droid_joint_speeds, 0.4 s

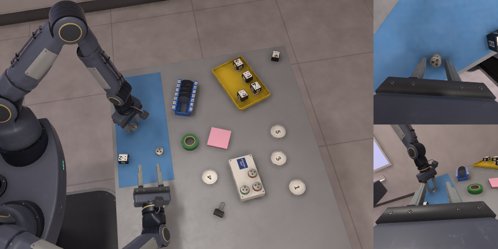R joints 27 74 19 92 56 61 39, 461 4 144, 0 100 0, 97 0 -25, 48. L joints 3 51 -13 114 -40 15 -16, 398 248 22, 0 0 -100, -70 -72 0, 44. Torso joints 585. Base. Camera 601 -512 1326, 0 49 -87, 99 -13 -7

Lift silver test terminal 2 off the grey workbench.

[0.00, 0.00, 0.00, 0.00, 0.00, 0.00, 0.00, 0.56, 0.01, 0.03, 0.00, -0.02, 0.00, -0.01, 0.00, 0.83, 0.000, 0.000, 0.000, 0.000]
